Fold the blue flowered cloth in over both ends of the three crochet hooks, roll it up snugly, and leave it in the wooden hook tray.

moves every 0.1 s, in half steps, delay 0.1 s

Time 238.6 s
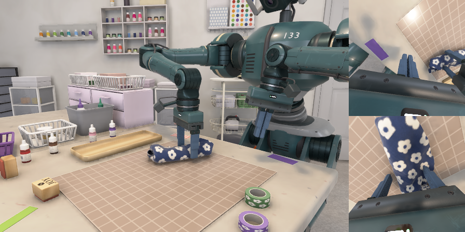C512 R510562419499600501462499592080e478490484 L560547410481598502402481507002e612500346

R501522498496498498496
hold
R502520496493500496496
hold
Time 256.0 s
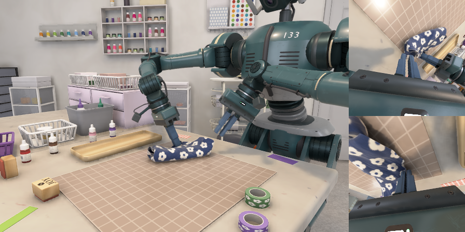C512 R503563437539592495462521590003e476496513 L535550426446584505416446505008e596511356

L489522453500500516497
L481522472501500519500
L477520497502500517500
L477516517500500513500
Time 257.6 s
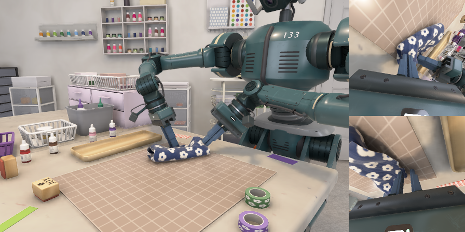C512 R500564440539592495462521590018e477496516 L525558428432573506427432505002e598521359

R496468503
R501450489502500501540
R512450465506500510540
R522462442510502519540e490474422
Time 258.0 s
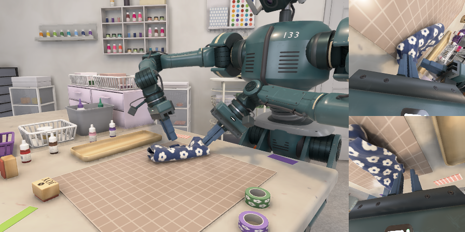C512 R499557440539592495462521590023e477494517 L525558428432573506427432505002e598521359

R529476429512502525540e493472399
R531488430513502527540e501476394
R525496441510502524538e506484408
R518496458507502517500e510486431
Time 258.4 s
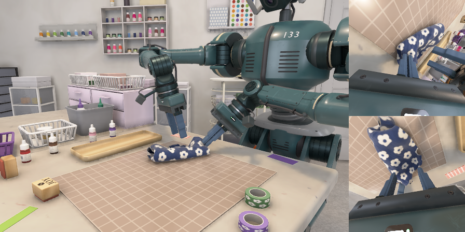C512 R505551426522597503461506592059e476488497 L525559428432573506427432505002e598521359

R510498478
hold
hold
hold
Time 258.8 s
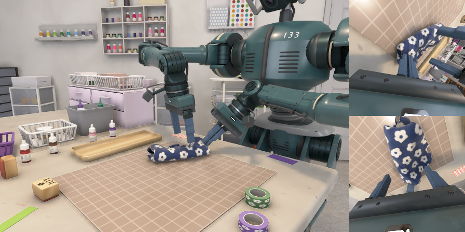C512 R508551420514599506462500592088e477487488 L525558428432573506427432505002e598521359

R508510502505498487500
R515522506511500476496
R509532505513500471500
R504538502512500470500
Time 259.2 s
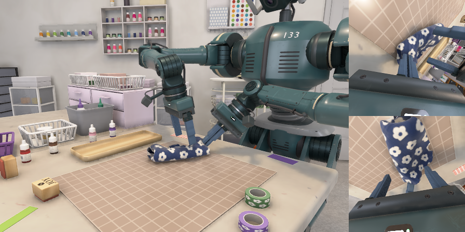C512 R509553421523597510462500592084e477489488 L525558428432573506427432505002e598521359

R502540501509500475500
R502536501507500483500
R500528500505500491500
R500520500
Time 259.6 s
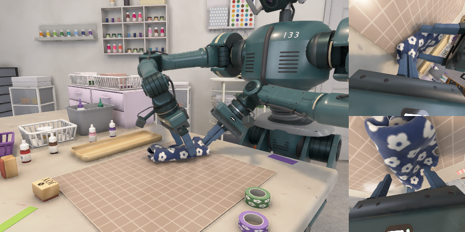C512 R510561421541590517462500592084e478497485 L525558428432573506427432505002e598521359

R500512500
R500504500
hold
R500500500500500500490
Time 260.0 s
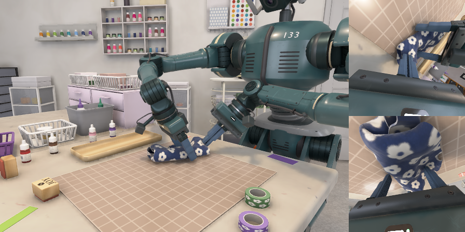C512 R510564421542589517462500592084e479499485 L525558428432573506427432505002e598521359

hold
R501500498
hold
R501500498499500502490 L504496500
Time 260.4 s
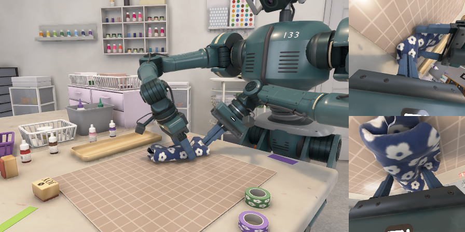C512 R510564421542589518462500592074e479499484 L525558428432573506427432505002e598521359

R501500498496500507500 L529482493499500493500
R501502498494500515491 L554470484499500486500
R499502497489500524500 L570474472499500477500e523458469
R499502497486500531496 L575484461498500470500e532452465
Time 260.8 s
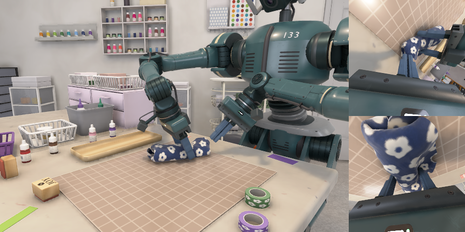C512 R510564421534593515461500592056e478498485 L533554426438578506422438505002e600518356

R499504497486500534500 L572486459497500467500e531454471
R499502497486500534500 L567486459497500464500
R501502498486500531500 L564486462497500464500
R500502500488500527500 L560484464498500465500
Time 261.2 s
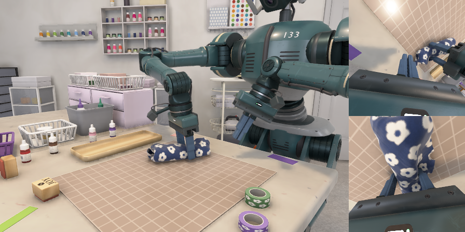C512 R510565420510599504461500592052e478493486 L549551417459591504409459506002e607508350

R500502500491500516500 L555484466497500467500
L546488470497500471500
L527494483500500484500
hold
